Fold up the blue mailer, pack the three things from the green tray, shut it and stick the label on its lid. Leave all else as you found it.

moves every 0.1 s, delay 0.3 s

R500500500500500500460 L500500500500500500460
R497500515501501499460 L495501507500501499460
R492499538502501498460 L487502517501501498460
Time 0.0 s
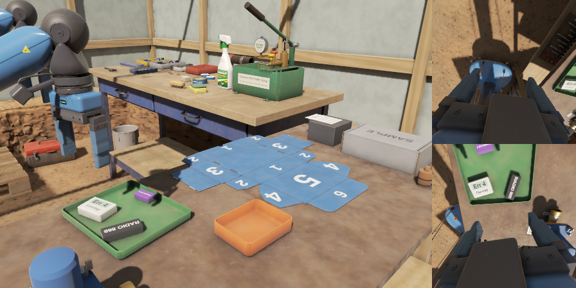C520 R438561399500600500583500444094e363528385 L370554490500600500583500445094e297512461

R486498553501501498460 L481503523501502498500
R483498556501502499460 L479503525501502498460
R480499554502502500460 L479503524500502498460
R479499552502502500460 L479503522501502498460
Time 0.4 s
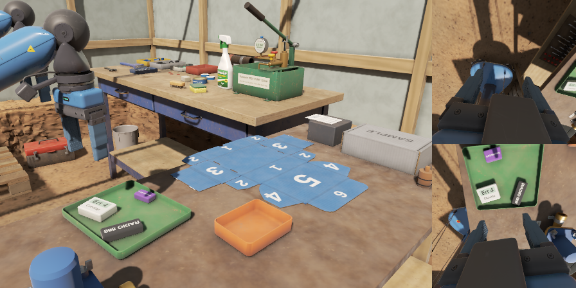C520 R436561409502600502583500443065e362528387 L366555494502600501582499443074e295513462

R476499549502502499470 L480502520501502498462
R474499547502502499500 L479502518501502498500
R471499546502502499500 L479502518501502498500
R468498545502502499500 L478503518501502498500
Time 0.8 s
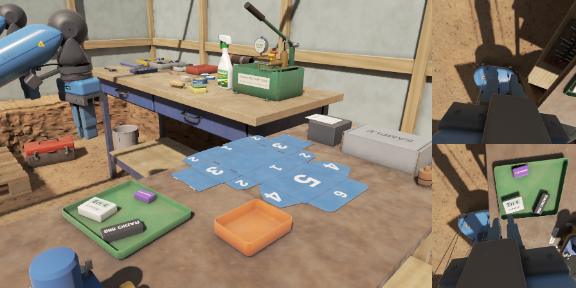C520 R428561430502600503581500441016e359528393 L358556504505600501581497441024e288517465

R466498542502502499500 L478503518501502498500
R465499540502502499500 L478503516501502498500
R463499538503502499500 L478502514501502498500
R461499535503502499500 L478502513501502498500
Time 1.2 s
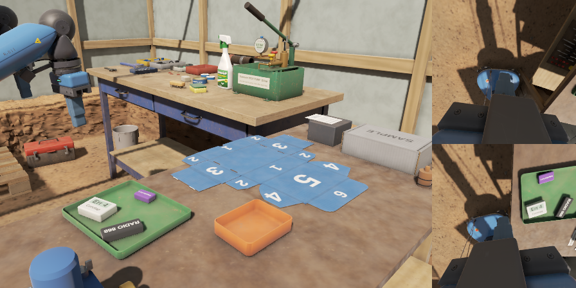C520 R413561453505600505579499438000e355528399 L348557512508600503578495438000e281520466

R459499532502502499500 L478502513501502498500
R457499530502502499500 L477503512501502498500
R456498527502502499500 L477503511501502498500
R455498525502501499500 L478502510501502498500
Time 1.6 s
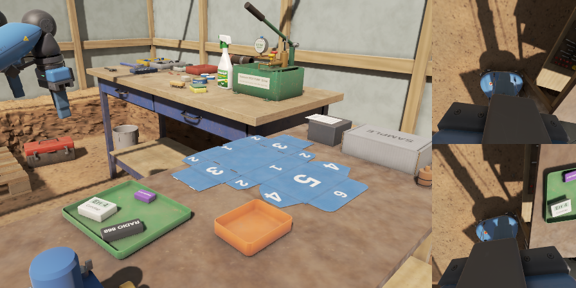C520 R396560469507599508577500436000e349529402 L338558519512599504576493436000e274523466

R467498517 L484501507501502498500
R486499507501501500500
hold
hold
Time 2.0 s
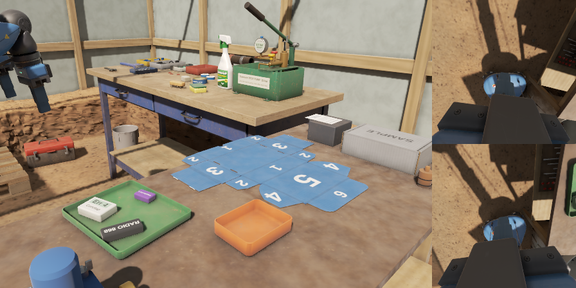C520 R377560480510599510575499434000e343529405 L328560523515599504574491433000e268526466

L501500500
hold
hold
L498499501
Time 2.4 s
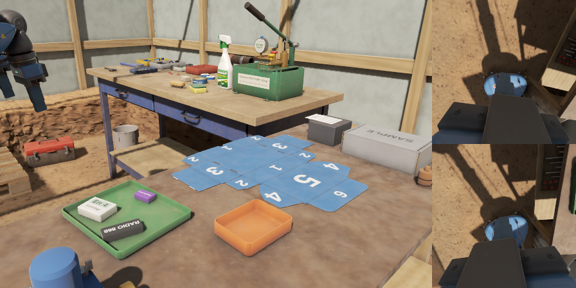C520 R375560481509599511574500433000e342529405 L328560524516599505573491433000e266526465

hold
R500500499
hold
hold
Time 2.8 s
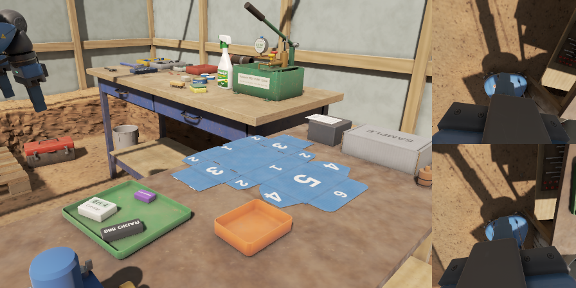C520 R375560481509599511574500433000e342529405 L327560524516599505574491433000e266526465

R500500500 L500501500
R500505500e500505501 L500505500e500505500
R500512500e500513501 L500512499e500513500
R500520500e500519500 L500520499e500519500
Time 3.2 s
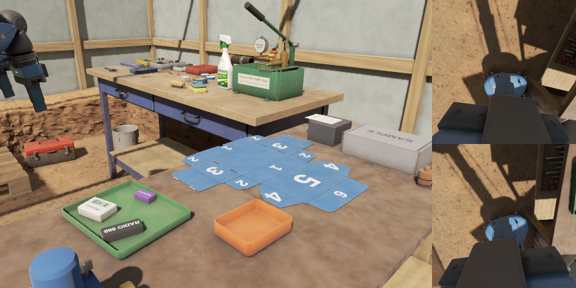C520 R375560481509599511574500433000e342529405 L327560524516599505574491433000e266526465

R500525500e500521499 L500525500e499521499
R500525500e499521499 L500525500e499521499
R500522500e500520500 L499522500e500521500
R499519500e500520500 L499520500e500520500
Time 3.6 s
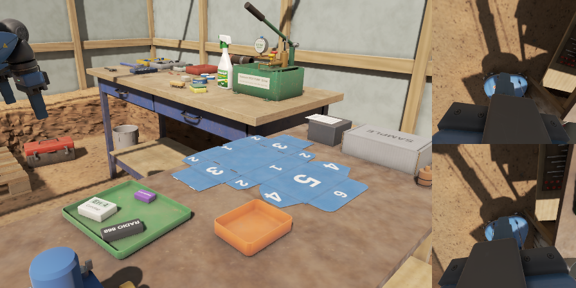C520 R375565481509599511574500433000e342534405 L327565524516599505574491433000e266531465

R499518500e500520500 L500519500e500520500
R500518500e500520501 L500518500e501520500
R500515500e501520502 L500514500e501520501
R500507500e501513502 L500507500e501513501
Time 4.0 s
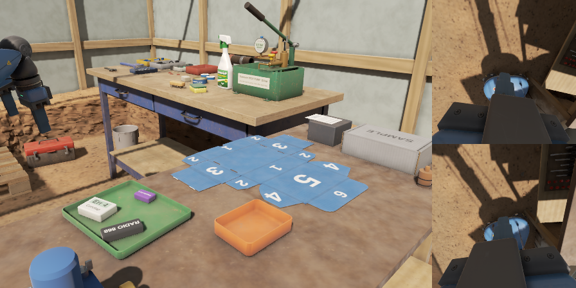C520 R375576481509599511574500433000e342543404 L327577524516599505574491433000e266540465

hold
hold
hold
hold
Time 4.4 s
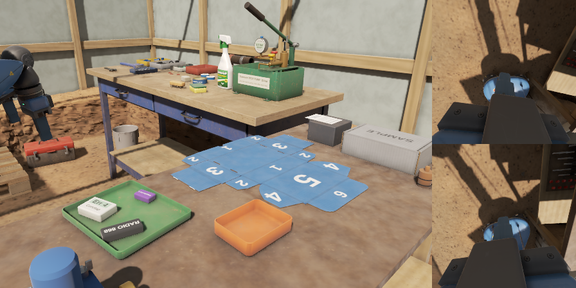C520 R375582481509599511574500433000e342551405 L327582524516599505574491433000e266548465

hold
B501501499
B502502497
B504504495
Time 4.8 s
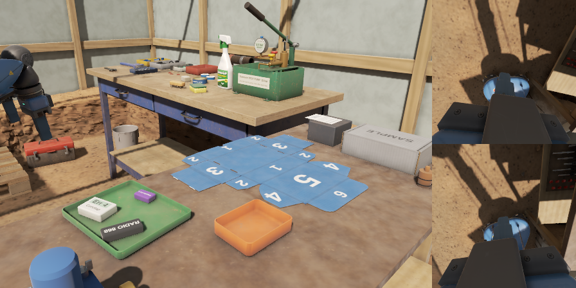C520 R375581481509599511574500433000e342551405 L327581524516599505574491433000e266548465

R500500500 B506505493
B508507491
B509509488
B511510486
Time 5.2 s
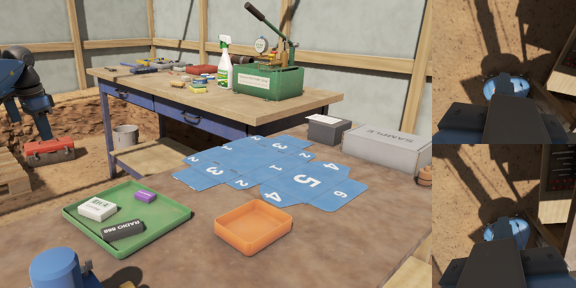C520 R376581481510599511574500432000e342551406 L328581525516599505573492432000e267548467

B513511484
B515513482
B516515480
B518516478
